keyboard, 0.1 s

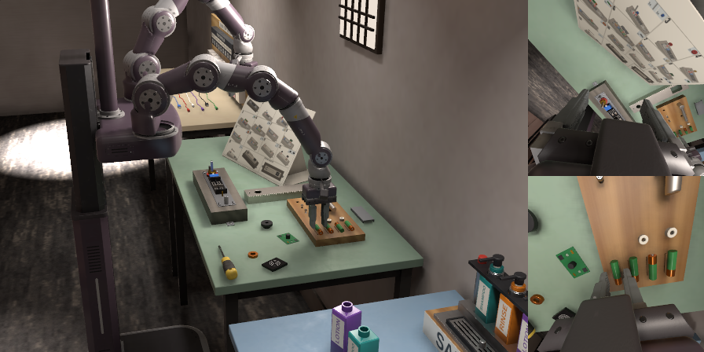R 164 882 1798, 0 100 0, 97 0 25, 27. L -76 624 2343, -1 100 -1, 88 0 -47, 94. Base. Camera 938, 0 38 93, 100 0 0

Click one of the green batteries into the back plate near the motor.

R> f4
